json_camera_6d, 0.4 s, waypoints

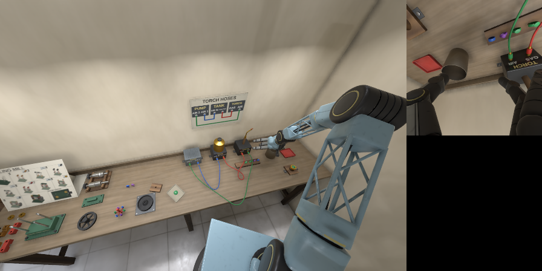R 535 97 1094, 9 34 94, -98 -14 14, 111, tips 0 -69 176, 30 124 157, 0 66 178, -30 125 157. Base. Head 15 45. Camera 1814, 0 -71 -71
{"arm": {"position": [0.535, 0.097, 1.094], "rotation": [-0.184, 0.930, -0.320, -0.979, -0.145, 0.142], "gripper": 0.111, "thumb": [0.000, -0.069, 0.176], "index": [0.030, 0.124, 0.157], "middle": [0.000, 0.066, 0.178], "ring": [-0.030, 0.125, 0.157]}, "base": [0.000, 0.000, 0.000], "head": [0.268, 0.784]}

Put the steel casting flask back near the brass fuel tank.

{"arm": {"position": [0.611, 0.080, 1.130], "rotation": [-0.180, 0.942, -0.284, -0.979, -0.144, 0.144], "gripper": 0.112, "thumb": [0.000, -0.068, 0.176], "index": [0.030, 0.125, 0.157], "middle": [0.000, 0.066, 0.178], "ring": [-0.030, 0.125, 0.157]}, "base": [0.000, 0.000, 0.000], "head": [0.268, 0.785]}
